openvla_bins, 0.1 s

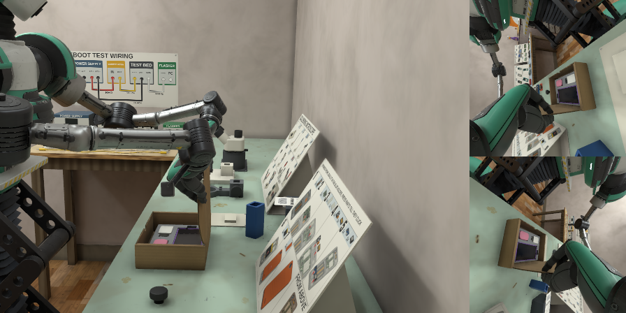R -80 92 1077, 38 65 66, -78 -16 61, 0, tips 14 37 123, 17 49 124, 6 43 67, -10 40 59, -21 39 54. L -76 34 1340, 37 87 -33, 79 -12 60, 0, tips 14 -40 123, 17 -52 125, 6 -44 68, -10 -40 60, -21 -39 54. Base. Camera 1285, 2 -98 -22

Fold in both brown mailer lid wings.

126 128 129 128 142 131 0 128 128 128 128 128 128 128 128 128 128 128 128 128 128 128 126 128 128 127 114 124 0 128 128 128 128 128 128 128 128 126 128 127 127 127 127 127 128 128 128
